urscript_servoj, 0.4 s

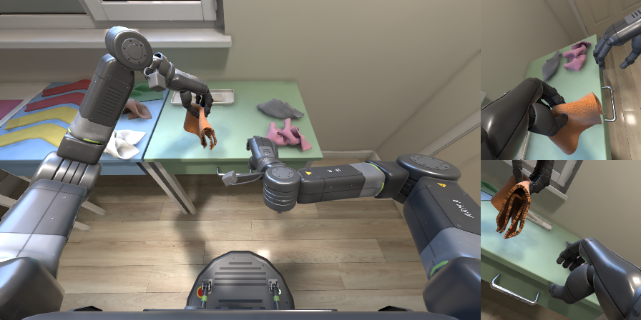R joints 71 33 -90 132 3 -91 96, 454 -33 851, 41 17 -89, 91 0 42, 40, tips 15 20 124, 21 74 125, 4 74 125, -12 75 122, -28 77 109. L joints 69 29 -35 93 72 -92 -14, 545 124 947, 0 0 -100, -50 87 0, 6, tips 14 -40 123, 21 -60 125, 4 -62 125, -13 -57 122, -28 -57 109. Torso joints 215. Base. Head 0 48. Camera 130 0 1291, 58 0 -82, 0 -100 0
servoj([1.2452, 0.5698, -1.5634, 2.2998, 0.0454, -1.5935, 1.6801]) # right
rq_move(150) # right
set_thumb([0.015, 0.020, 0.124]) # right
set_index([0.021, 0.074, 0.125]) # right
set_middle([0.004, 0.074, 0.125]) # right
set_ring([-0.012, 0.075, 0.122]) # right
set_little([-0.028, 0.077, 0.109]) # right
servoj([1.2008, 0.5100, -0.6184, 1.6224, 1.2629, -1.6009, -0.2495]) # left
rq_move(238) # left
set_thumb([0.014, -0.040, 0.123]) # left
set_index([0.021, -0.060, 0.125]) # left
set_middle([0.004, -0.062, 0.125]) # left
set_ring([-0.013, -0.057, 0.122]) # left
set_little([-0.028, -0.057, 0.109]) # left
set_torso([0.215])
set_base([0.000, 0.000, 0.0000])
set_head([-0.0002, 0.8368])

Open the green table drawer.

servoj([1.2450, 0.5681, -1.5649, 2.3095, 0.0409, -1.6050, 1.6809]) # right
rq_move(149) # right
set_thumb([0.015, 0.020, 0.125]) # right
set_index([0.021, 0.073, 0.125]) # right
set_ring([-0.012, 0.076, 0.122]) # right
servoj([1.1987, 0.5150, -0.6153, 1.6384, 1.2643, -1.6035, -0.2404]) # left
rq_move(255) # left
set_thumb([0.017, -0.055, 0.117]) # left
set_index([0.020, -0.050, 0.121]) # left
set_middle([0.004, -0.057, 0.123]) # left
set_ring([-0.012, -0.056, 0.121]) # left
set_little([-0.028, -0.058, 0.109]) # left
set_base([-0.010, 0.001, 0.0000])
set_head([-0.0021, 0.8370])
